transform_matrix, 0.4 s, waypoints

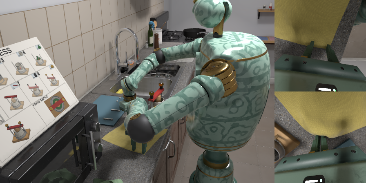R 448 -106 19, 0 0 -100, 63 78 0, 6. L 354 144 13, 1 0 -100, -95 31 -1, 42. Base. Camera 128 1126 726, 20 -90 -39, -98 -21 -4
right matrix: -0.777 0.630 -0.001 0.448 0.630 0.777 0.000 -0.106 0.001 -0.001 -1.000 0.019; gripper: 0.006
left matrix: -0.307 -0.952 0.008 0.354 -0.952 0.307 0.002 0.144 -0.004 -0.006 -1.000 0.013; gripper: 0.042
base: 0.000 0.000 0.000

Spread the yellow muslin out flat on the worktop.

right matrix: -0.777 0.630 -0.001 0.448 0.630 0.777 0.000 -0.105 0.001 -0.001 -1.000 0.016; gripper: 0.008
left matrix: -0.308 -0.952 0.009 0.353 -0.952 0.308 0.004 0.145 -0.007 -0.007 -1.000 0.011
